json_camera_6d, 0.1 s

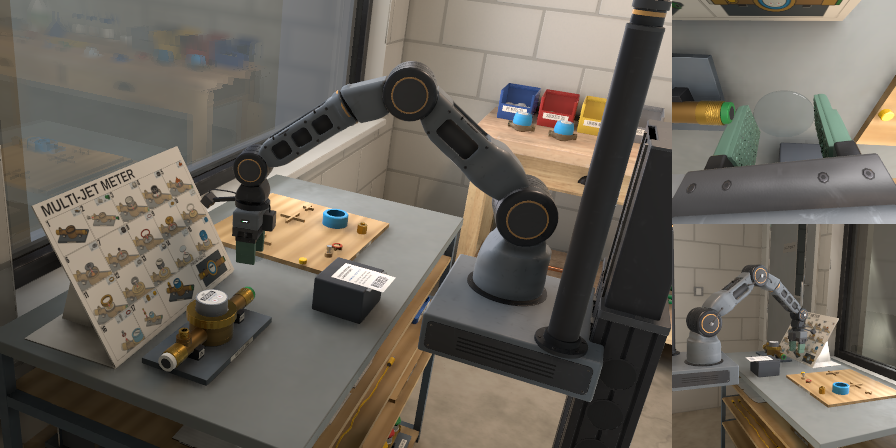R -179 57 1381, -9 92 39, 16 -37 92, 56. Base. Camera 694, 10 -92 -38
{"arm": {"position": [-0.179, 0.057, 1.381], "rotation": [-0.983, -0.145, 0.113, 0.160, -0.370, 0.915], "gripper": 0.056}, "base": [0.000, 0.000, 0.000]}

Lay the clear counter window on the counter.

{"arm": {"position": [-0.189, 0.067, 1.327], "rotation": [-0.993, -0.115, 0.028, 0.070, -0.379, 0.923], "gripper": 0.052}, "base": [0.000, 0.000, 0.000]}
